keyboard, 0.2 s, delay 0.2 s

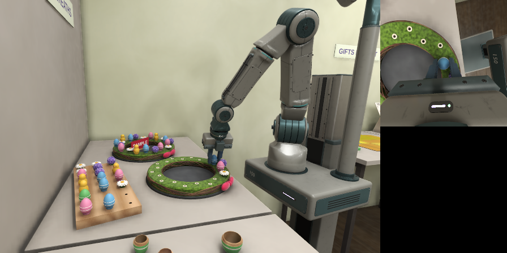R 107 306 853, -5 95 31, 99 0 17, 27. Base. Camera 358, 1 19 98, 100 -3 0

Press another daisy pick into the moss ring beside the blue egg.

> r1 z11
